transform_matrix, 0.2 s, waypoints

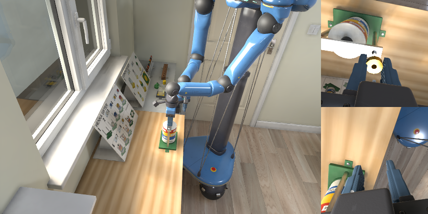R 340 -67 133, 0 0 -100, -94 34 0, 40. L 544 51 217, 0 0 -100, 72 70 0, 27. Base. Camera 1231 756 1076, -52 -60 -61, -78 63 4
right matrix: -0.340 -0.940 0.003 0.340 -0.940 0.340 0.002 -0.067 -0.003 -0.002 -1.000 0.133; gripper: 0.040
left matrix: -0.696 0.718 -0.002 0.544 0.718 0.696 0.000 0.051 0.001 -0.001 -1.000 0.217; gripper: 0.027
base: 0.000 0.000 0.000

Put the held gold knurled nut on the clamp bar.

right matrix: -0.340 -0.940 0.003 0.340 -0.940 0.340 0.002 -0.066 -0.003 -0.002 -1.000 0.133
left matrix: -0.696 0.718 0.004 0.546 0.718 0.696 0.006 0.051 0.001 0.008 -1.000 0.208; gripper: 0.000
